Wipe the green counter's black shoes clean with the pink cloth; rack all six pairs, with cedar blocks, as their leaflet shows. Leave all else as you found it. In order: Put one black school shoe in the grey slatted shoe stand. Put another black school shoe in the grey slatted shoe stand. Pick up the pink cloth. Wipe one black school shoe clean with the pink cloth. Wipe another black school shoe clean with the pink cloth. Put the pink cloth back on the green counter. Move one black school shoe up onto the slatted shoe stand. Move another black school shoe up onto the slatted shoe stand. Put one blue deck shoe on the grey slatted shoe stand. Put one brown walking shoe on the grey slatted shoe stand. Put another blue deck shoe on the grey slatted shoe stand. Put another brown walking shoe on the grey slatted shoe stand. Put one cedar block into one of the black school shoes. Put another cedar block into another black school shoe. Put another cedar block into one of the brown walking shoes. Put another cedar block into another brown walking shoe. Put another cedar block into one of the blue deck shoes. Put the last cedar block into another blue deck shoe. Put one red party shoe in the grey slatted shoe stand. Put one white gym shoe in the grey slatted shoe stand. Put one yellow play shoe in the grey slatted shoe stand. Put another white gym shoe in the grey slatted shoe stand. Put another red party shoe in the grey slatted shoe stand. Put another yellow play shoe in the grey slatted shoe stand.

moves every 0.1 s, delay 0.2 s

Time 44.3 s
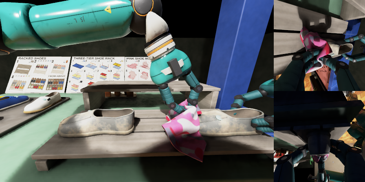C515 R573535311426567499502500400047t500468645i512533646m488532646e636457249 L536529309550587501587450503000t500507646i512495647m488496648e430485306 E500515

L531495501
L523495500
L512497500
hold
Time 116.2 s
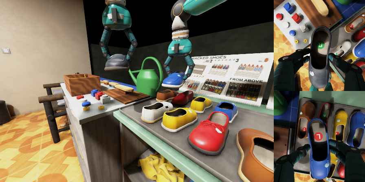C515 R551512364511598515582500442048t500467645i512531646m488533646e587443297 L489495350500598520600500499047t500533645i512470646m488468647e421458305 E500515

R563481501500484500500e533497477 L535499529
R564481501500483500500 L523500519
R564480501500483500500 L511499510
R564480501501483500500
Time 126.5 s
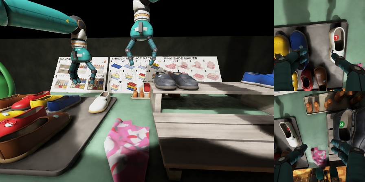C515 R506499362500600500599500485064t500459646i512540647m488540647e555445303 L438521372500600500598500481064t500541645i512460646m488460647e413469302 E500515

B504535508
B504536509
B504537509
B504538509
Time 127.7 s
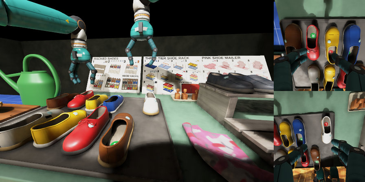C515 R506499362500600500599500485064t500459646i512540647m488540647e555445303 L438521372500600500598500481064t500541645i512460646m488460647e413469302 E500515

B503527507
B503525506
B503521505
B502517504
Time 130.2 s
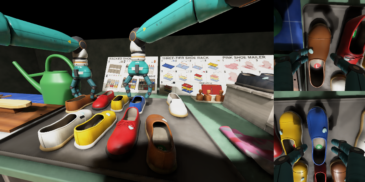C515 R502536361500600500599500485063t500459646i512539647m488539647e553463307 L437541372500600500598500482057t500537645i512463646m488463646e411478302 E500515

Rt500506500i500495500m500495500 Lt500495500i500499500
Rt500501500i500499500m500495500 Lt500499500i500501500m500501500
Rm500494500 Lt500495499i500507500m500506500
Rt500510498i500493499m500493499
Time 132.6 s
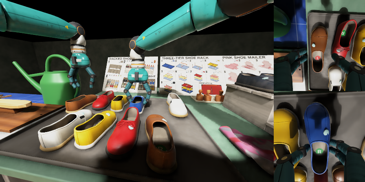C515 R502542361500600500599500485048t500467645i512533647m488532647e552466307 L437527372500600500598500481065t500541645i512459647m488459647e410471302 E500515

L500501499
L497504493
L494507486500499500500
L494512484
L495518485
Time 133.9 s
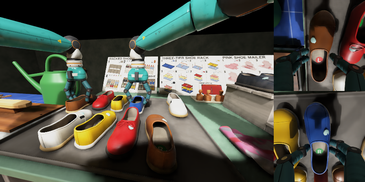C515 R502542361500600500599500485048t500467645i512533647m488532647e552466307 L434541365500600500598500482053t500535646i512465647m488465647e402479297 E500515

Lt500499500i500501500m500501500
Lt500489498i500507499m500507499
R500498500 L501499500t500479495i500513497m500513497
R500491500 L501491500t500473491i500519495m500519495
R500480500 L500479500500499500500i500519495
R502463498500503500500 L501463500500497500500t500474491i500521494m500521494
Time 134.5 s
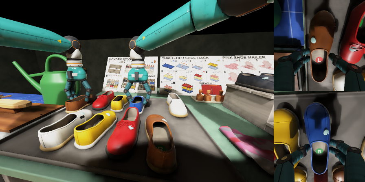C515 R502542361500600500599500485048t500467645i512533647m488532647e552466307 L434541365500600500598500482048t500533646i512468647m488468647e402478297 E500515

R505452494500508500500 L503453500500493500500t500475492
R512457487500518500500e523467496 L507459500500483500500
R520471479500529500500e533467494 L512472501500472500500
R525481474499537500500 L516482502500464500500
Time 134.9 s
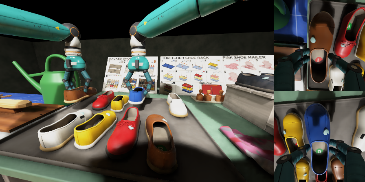C515 R503527360500600500598500479048t500467645i512533647m488532647e555458306 L435527365500600500599500487046t500532645i512468647m488468647e402472298 E500515

R528485471499541500500 L517485502500459500500
R528486470499543500500 L518486502500457500500
R528486470499543500500 L518488501500457500500
R528485470499543500500 L518487502500456500500
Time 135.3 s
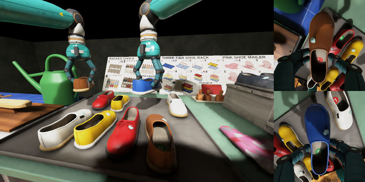C515 R513517349500600501575500434048t500467645i512533647m488532647e571445303 L441518366500600500593500537046t500532645i512468647m488468647e406468300 E500515

R528486470499544500500e531477480 L518487502500456500500
R527486470499544500500e528477478 L518487502500456500500
R528485470499543500500 L518487502500456500500
R528486470499543500500 L518487502500456500500
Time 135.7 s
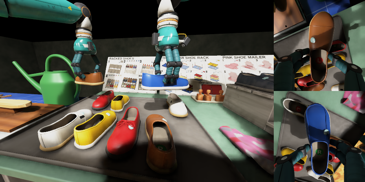C515 R525512336500600501520501402048t500467645i512533647m488532647e586435295 L448512366500600500551500586046t500532645i512468647m488468647e411466302 E500515

R528486470499543499500 L519486502500456500500
R528486470498543499500 L519487502500457500500
R527485471499543500500e526488470 L518487502500457500500
R527486471499543500500e529496471 L518487501500456500500
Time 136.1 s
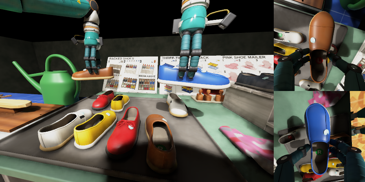C515 R537505323500600501457500410048t500467645i512533647m488532647e599428283 L456507367500600500487500599046t500532645i512468647m488468647e418463305 E500515

R527486470499543499500e531505472 L518487501500456500500
R527487471499542499500e531511473 L518487502500456500500
R525487474499539500500 L518488502500456500500
R519490480499529500500 L518486502500456500500
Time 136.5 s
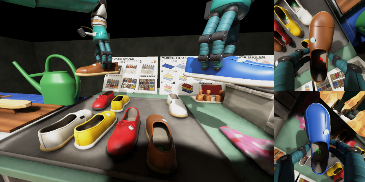C515 R549499310500600501411500454048t500467645i512533647m488532647e612426270 L464501368500600500430500571046t500532645i512468647m488468647e426460306 E500515

R512494487499518499500 L517488502500457500500
R506497494499509499500 L517488502500458500500
R501499499499503500500 L516489502500461500500
R500500500 L512491501500470500500
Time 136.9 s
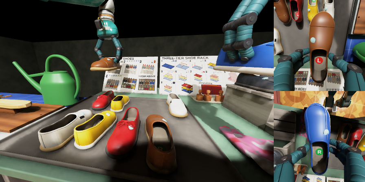C515 R558495301500600501400500497048t500467645i512533647m488532647e621430261 L472496369500600500401500513046t500532645i512468647m488468647e434456307 E500515

L508494500500480500500
L503497500500491500500
L501498500
L500499500500500500500
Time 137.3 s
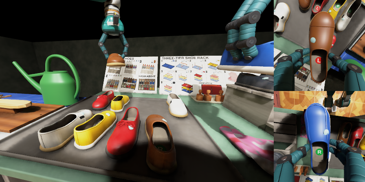C515 R558495301500600500400500500048t500467645i512533647m488532647e621430260 L478492369500600500405500468046t500532645i512468647m488468647e441454307 E500515

hold
L500500500
B500497498
B500493496
B499488493
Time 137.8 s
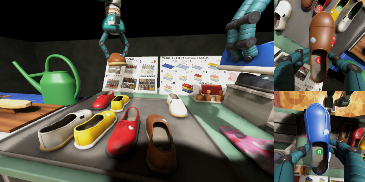C515 R558495301500600500400500500048t500467645i512533647m488532647e621430260 L478492369500600500406500466046t500532645i512468647m488468647e442453307 E500515

B498483490
B498479487
B498475485
B498472482
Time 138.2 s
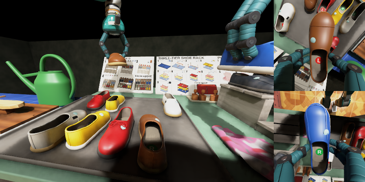C515 R558495301500600500400500500048t500467645i512533647m488532647e622430260 L478492369500600500406500466046t500532645i512468647m488468647e442453307 E500515

B498469481
B497466479
B497464478
B497463477
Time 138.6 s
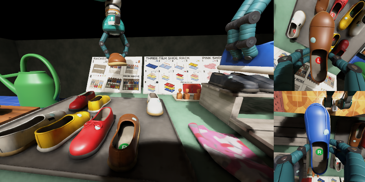C515 R558495301500600500400500500048t500467645i512533647m488532647e622430260 L478492369500600500406500466046t500532645i512468647m488468647e442453307 E500515

B497463477
B497463478
B497464478
Rt500526492i500478494m500479494 B497466479
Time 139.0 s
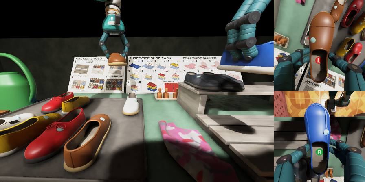C515 R558495301500600500400500500048t500467645i512533647m488532647e621430260 L478492369500600500406500466046t500532645i512468647m488468647e442453307 E500515

B497468480
R499499500 B497470482
B498474484
B498478486
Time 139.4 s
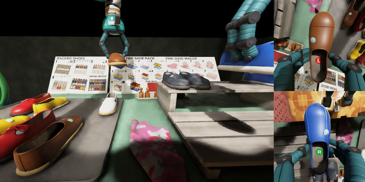C515 R558495301500600500400500500048t500467645i512533647m488532647e621430260 L478492369500600500406500466046t500532645i512468647m488468647e442453307 E500515

B499482489
B499486492
B499491494
B500496497
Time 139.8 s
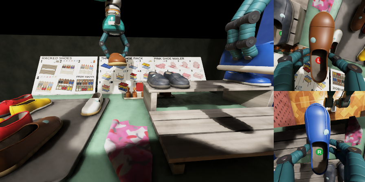C515 R558495301500600500400500500048t500467645i512533647m488532647e621430260 L478492369500600500406500466046t500532645i512468647m488468647e442453307 E500515

B501497498
B501494497
B502490494
B503484491
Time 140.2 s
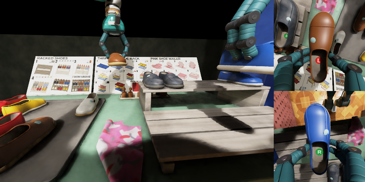C515 R558495301500600500400500500048t500467645i512533647m488532647e622430260 L478492369500600500406500466046t500532645i512468647m488468647e442453307 E500515

B504479488
B504475485
B505472483
B505469481
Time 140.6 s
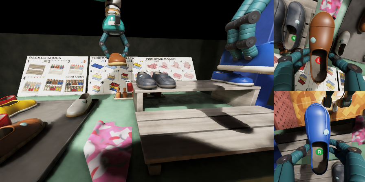C515 R558495301500600500400500500048t500467645i512533647m488532647e622430260 L478492369500600500406500466046t500532645i512468647m488468647e442454307 E500515

B506467480
B506465479
B507464478
B507463477
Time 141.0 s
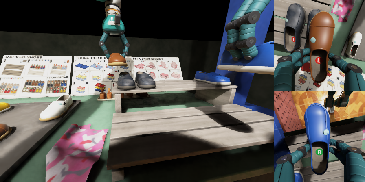C515 R558495301500600500400500500048t500467645i512533647m488532647e622430260 L478492369500600500406500466046t500532645i512468647m488468647e442454307 E500515

B507463477
B506463478
B506465479
B506467480
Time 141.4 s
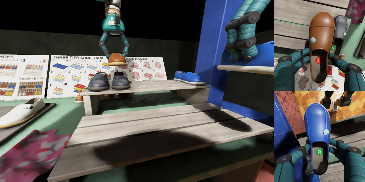C515 R558495301500600500400500500048t500467645i512533647m488532647e621430260 L478492369500600500406500466046t500532645i512468647m488468647e442453307 E500515

B505469482
B505472484
B504476485
B504481487
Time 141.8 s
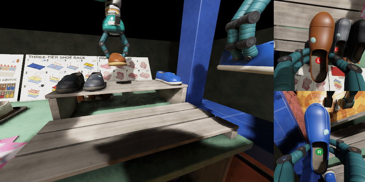C515 R558495301500600500400500500048t500467645i512533647m488532647e621430260 L478492369500600500406500466046t500532645i512468647m488468647e442453307 E500515

B503485491
B502489494
B501494496
hold
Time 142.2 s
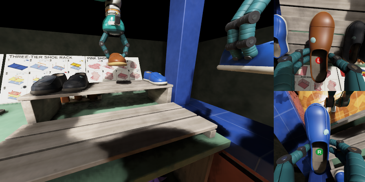C515 R558495301500600500400500500048t500467645i512533647m488532647e621430260 L478492369500600500406500466046t500532645i512468647m488468647e442453307 E500515

hold
hold
hold
hold
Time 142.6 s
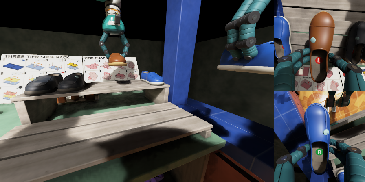C515 R558495301500600500400500500048t500467645i512533647m488532647e622430260 L478492369500600500406500466046t500532645i512468647m488468647e442453307 E500515

L501509499499500501500
L502519499498501503500
L502531499
L501536500
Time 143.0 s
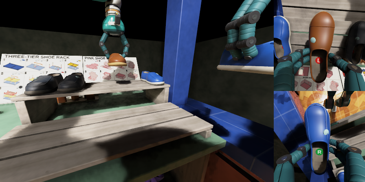C515 R558495301500600500400500500048t500467645i512533647m488532647e621430260 L478494369500600500406499466046t500532645i512468647m488468647e442454307 E500515

L499533500
L499523500
L500517500
L500514500t500481495i500517496m500516496
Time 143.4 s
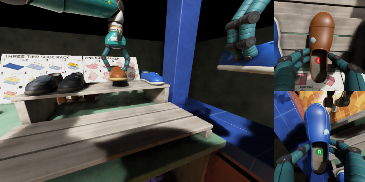C515 R558495301500600500400500500048t500467645i512533647m488532647e621430260 L479508369497600498406497467046t500532645i512468647m488468647e440462308 E500515

Lt500494499i500506499m500506499
Lt500501500i500499500m500499500
Lt500502500i500498500m500498500
Lt500502500i500496500m500496500
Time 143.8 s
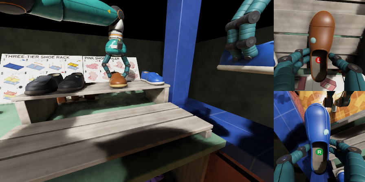C515 R558495301500600500400500500048t500467645i512533647m488532647e621430260 L478513369497600498406497467047t500533645i512468646m488468647e439465308 E500515

Lt500503500i500495500m500496500
Lt500504500m500496500
Lt500503500i500498500
hold
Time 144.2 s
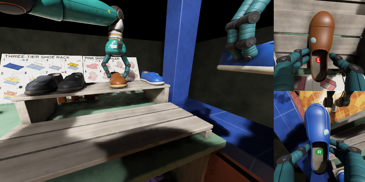C515 R558495301500600500400500500048t500467645i512533647m488532647e621430260 L478514369497600498406497467054t500536645i512465647m488465647e439465308 E500515

hold
R499500510 L501491500
R497500523 L500480499
R495500539 L495469497
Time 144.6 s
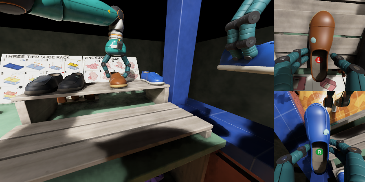C515 R558495301500600500400500500048t500467645i512533647m488532647e621430260 L478513369497600498406497467059t500538645i512463646m488463646e439465308 E500515

R494499550 L487464494t500503500i500497500m500497500
R495499544 L473471486499502500500
R496500530e485497515 L460485477497503500500e449487490
R498500514 L450495472497503499500e438482483
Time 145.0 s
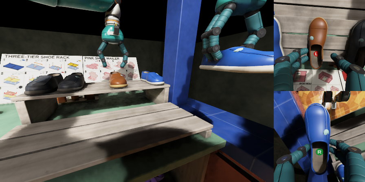C515 R556495319500600499400500500048t500467645i512533647m488532647e615429269 L475500367497600498406497467061t500540645i512462646m488461647e437459308 E500515

R499498504 L445499468496504499500e437486477
L443502467496504499500
L443504468496504499500
L444501469496504498500
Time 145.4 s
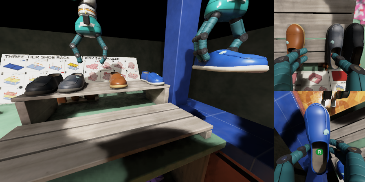C515 R556495324500600500400500500048t500467645i512533647m488532647e611428273 L453498355498600494404496473064t500541645i512460646m488460646e412453301 E500515

L444502468496504499500
L443501468496504499500
L444501468496504499500
L444502468496504499500
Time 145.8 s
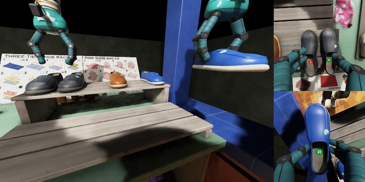C515 R556495324500600500400500500048t500467645i512533647m488532647e611428273 L428498341499599490402497479064t500541645i512460646m488460646e390453288 E500515

L444502468497504499500
L444501469497504499500
L444501469496504499500
L445502469496504499500
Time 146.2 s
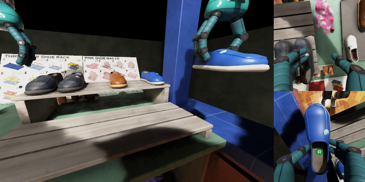C515 R556495324500600500400500500048t500467645i512533647m488532647e611428273 L403499327500599485401498485064t500541645i512460646m488460646e375453270 E500515

L447505470497503499500
L456516475498503499500
L467530481498502500500
L481544490498501500500
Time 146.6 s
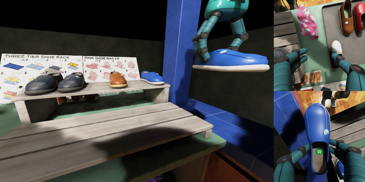C515 R556495324500600500400500500048t500467645i512533647m488532647e611428273 L380501314502598481401500490064t500541645i512460646m488460646e367451254 E500515

L493551497
L499543500
L500527500
L500512500
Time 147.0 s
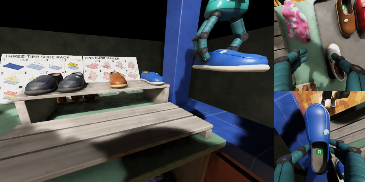C515 R556495324500600500400500500048t500467645i512533647m488532647e611428273 L373520310502598479400500492064t500541645i512460646m488460646e365452249 E500515

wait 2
L500500500
B500500501
B501499510
B502498525
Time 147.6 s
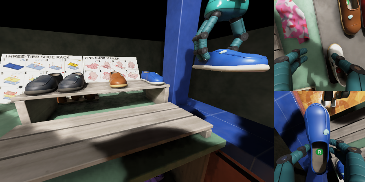C515 R556495324500600500400500500048t500467645i512533647m488532647e611428273 L373525311502598479400500492064t500541645i512460646m488460646e365453250 E500515

B503496542
Rt500525493m500478493 B504495555
B504494564
B504494566
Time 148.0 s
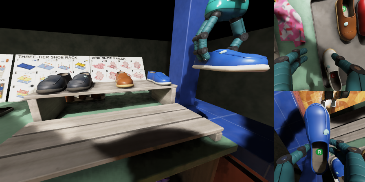C515 R556495324500600500400500500048t500467645i512533647m488532647e611428273 L373525311502598479400500492064t500541645i512460646m488460646e365453250 E500515

B504495562
B504496552
B503496538
B501498521
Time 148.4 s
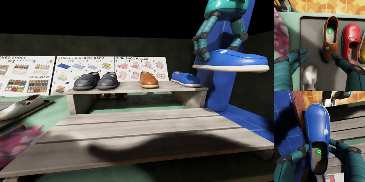C515 R556495324500600500400500500048t500467646i512532646m488531646e611428273 L373525311502598479400500491064t500541645i512460646m488460646e365453249 E500515

hold
hold
hold
hold
